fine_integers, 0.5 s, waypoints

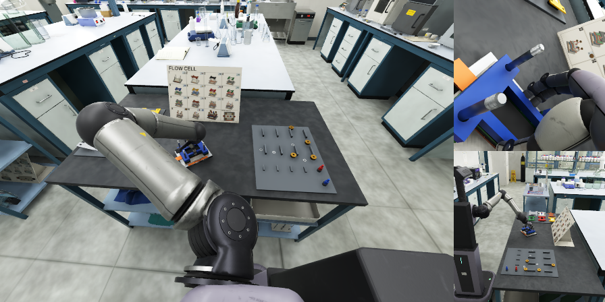R 259 -569 47, -3 -2 -100, 59 -81 0, 51, tips 12 6 105, 20 70 105, 6 69 105, -8 37 47. Base. Head -86 49. Camera 56 -80 605, 5 -66 -75, -100 -7 0
25863,-56949,4688,29809,9692,-468,5086,1222,606,10464,2030,6960,10513,565,6944,10523,-831,3657,4665,0,0,0,-14987,8517

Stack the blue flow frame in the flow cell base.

25866,-56959,4692,29809,9685,-470,5883,1238,94,10460,2023,7419,10523,549,7408,10543,-830,3665,4668,-9,-5,-1,-14975,8514
